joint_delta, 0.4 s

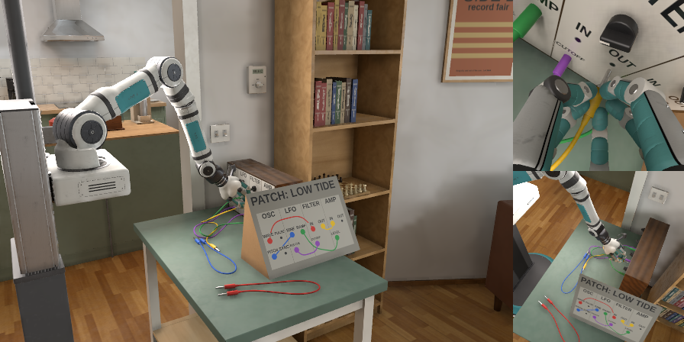R joints -22 59 101 34 -27 92, 703 187 128, 70 1 -71, -22 -95 -22, 17, tips 0 -16 146, 15 -5 147, 9 13 147, -9 15 147, -16 -7 147. Torso joints 795. Base. Camera -113 -1311 735, 48 83 -27, 86 -50 -1

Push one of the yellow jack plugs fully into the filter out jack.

R505507478509514484501t500500501i500500500m500500500r494473488l513524487 B500500500
